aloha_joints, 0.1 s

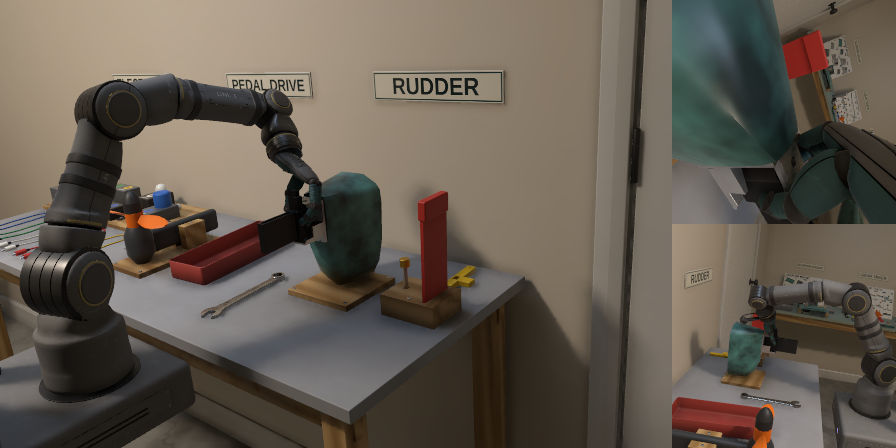R joints -18 25 -23 82 -29 94 80, 440 -100 176, -41 -1 -91, 1 -100 0, 25, tips 12 20 104, 20 57 105, 5 57 105. Torso joints 457. Base. Camera -325 -903 522, 70 65 -31, 66 -75 -9
[-0.316, 0.441, -0.403, 1.429, -0.515, 1.632, 1.396, 0.31, 0.012, 0.020, 0.104, 0.020, 0.057, 0.105, 0.005, 0.057, 0.105, 0.457, 0.000, 0.000, 0.000]

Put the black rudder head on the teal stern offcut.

[-0.317, 0.441, -0.402, 1.432, -0.514, 1.630, 1.398, 0.34, 0.012, 0.019, 0.104, 0.020, 0.060, 0.105, 0.005, 0.060, 0.105, 0.457, 0.000, 0.000, 0.000]
